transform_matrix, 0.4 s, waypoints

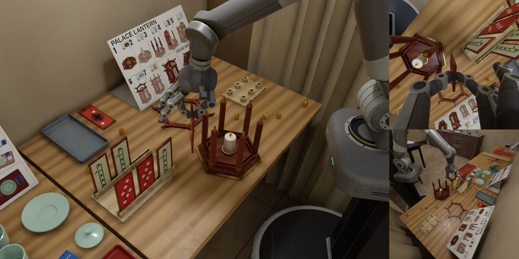R 581 -29 231, 10 2 -99, 96 24 10, 1, tips 0 -14 175, 30 96 176, 0 10 178, -30 101 174. Base. Camera 457 806 969, 10 -71 -69, -99 -16 2
matrix: -0.246 0.964 0.099 0.581 0.969 0.245 0.024 -0.029 -0.001 0.102 -0.995 0.231; gripper: 0.001; thumb: 0.000 -0.014 0.175; index: 0.030 0.096 0.176; middle: 0.000 0.010 0.178; ring: -0.030 0.101 0.174
base: 0.000 0.000 0.000

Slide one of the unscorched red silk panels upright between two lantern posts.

matrix: -0.429 0.899 0.085 0.543 0.903 0.427 0.039 -0.037 -0.001 0.093 -0.996 0.218; gripper: 0.000; thumb: 0.000 -0.006 0.173; middle: 0.000 0.000 0.173
base: 0.000 0.000 -0.001
